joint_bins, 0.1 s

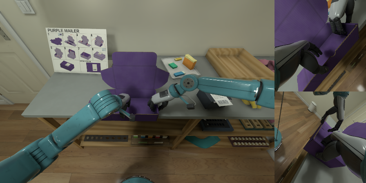R joints 84 41 -100 94 107 -40 -48, 469 -101 845, 1 4 -100, 6 100 5, 8, tips 13 36 123, 22 59 125, 4 60 125. L joints 37 19 -50 120 11 -94 43, 446 59 870, 0 0 -100, -97 23 0, 51, tips 15 -14 124, 21 -80 125, 4 -81 125. Torso joints 294. Base. Head 0 49. Camera 151 0 1347, 66 0 -75, 0 -100 0

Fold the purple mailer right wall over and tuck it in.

128 128 128 128 128 128 128 22 128 128 128 127 127 128 128 128 128 134 130 131 132 140 128 118 119 128 126 128 128 128 128 128 126 128 128 128 128 128 128 128
